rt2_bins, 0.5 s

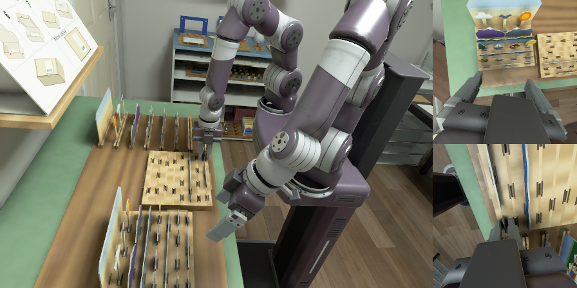R 303 -81 49, 0 0 -100, 100 2 0, 16. L 302 318 204, 44 -11 -89, -24 -97 0, 94. Base. Camera 399 721 675, -13 -80 -58, -99 7 13

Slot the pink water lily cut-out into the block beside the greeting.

0 131 117 154 128 128 128 210 128 128 128 128 128 128 0 128 128 128
